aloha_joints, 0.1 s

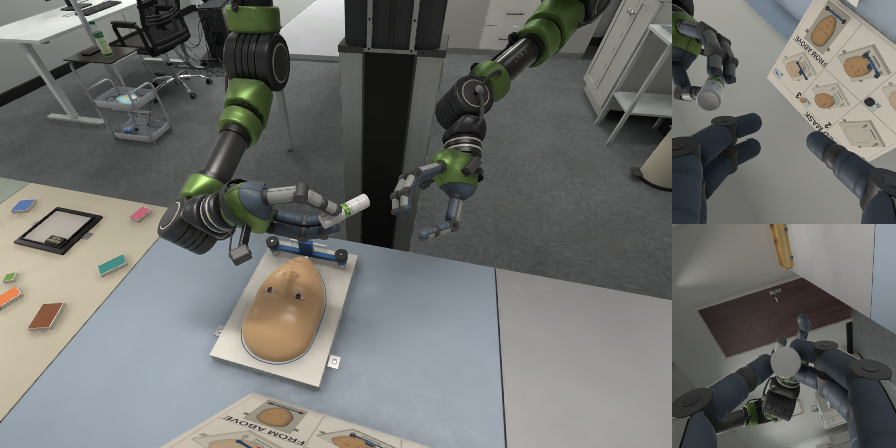R joints 0 5 68 120 -103 90, 427 4 1097, -22 97 -12, -16 -15 -97, 12, tips 0 -15 144, 12 13 146, -12 15 146. L joints -33 -43 120 -56 -43 12, 377 122 1069, 89 -43 -15, 24 72 -66, 36, tips 0 27 145, 12 -26 147, -12 -26 147. Torso joints 822. Base. Camera 736 121 1425, -65 -23 -72, -28 96 -5
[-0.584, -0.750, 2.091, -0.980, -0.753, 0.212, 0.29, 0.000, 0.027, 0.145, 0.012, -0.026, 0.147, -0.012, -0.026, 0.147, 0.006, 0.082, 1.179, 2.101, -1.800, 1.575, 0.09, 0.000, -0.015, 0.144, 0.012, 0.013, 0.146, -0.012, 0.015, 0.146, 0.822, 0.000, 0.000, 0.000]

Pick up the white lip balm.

[-0.675, -0.766, 2.050, -1.448, -0.707, 0.335, 0.29, 0.000, 0.027, 0.145, 0.012, -0.026, 0.147, -0.012, -0.027, 0.147, 0.006, 0.082, 1.178, 2.103, -1.799, 1.574, 0.00, 0.000, 0.006, 0.134, 0.012, -0.005, 0.138, -0.012, -0.003, 0.138, 0.822, 0.000, 0.000, 0.000]
